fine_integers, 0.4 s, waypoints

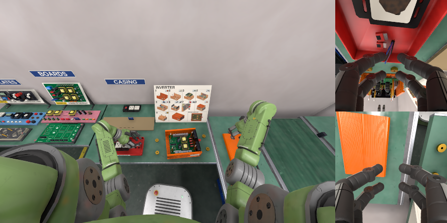R 477 -381 955, 0 0 -100, -21 98 0, 26, tips 19 -21 146, 18 21 146, -18 21 146, -18 -21 146. L 393 248 877, 13 -56 -82, 97 23 0, 19, tips 18 17 147, 18 -17 147, -18 -16 146, -18 16 146. Base. Head 7 52. Camera 107 9 1603, 61 7 -79, 12 -99 0
47715,-38111,95545,-3342,31232,6,2588,1874,-2087,14588,1842,2102,14619,-1842,2092,14615,-1842,-2112,14626,39262,24839,87686,16203,20514,-5098,1853,1791,1736,14659,1842,-1717,14670,-1842,-1603,14621,-1842,1602,14650,0,0,0,1191,9020

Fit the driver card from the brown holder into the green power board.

47754,-38102,95530,-3342,31230,22,2606,1875,-2100,14575,1842,2065,14649,-1842,2184,14605,-1842,-2122,14621,39273,24920,90515,16201,20512,-5103,1904,1792,1735,14668,1842,-1714,14680,-1842,-1642,14608,-1842,1633,14648,-11,-8,-1,1185,9019
